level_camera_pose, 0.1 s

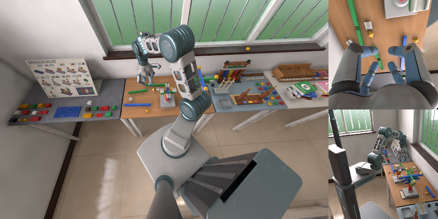R -128 613 579, 0 100 0, -75 0 -66, 42, tips 0 -31 158, 30 0 158, 0 31 158, -30 0 157. Base. Head -36 61. Camera 1530, 0 88 48, 100 0 0
R468653395500600500425500434042t500500500i500500500m500500500r500500500 B500500500 E500500

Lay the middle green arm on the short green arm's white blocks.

R457660398499600501434500425042
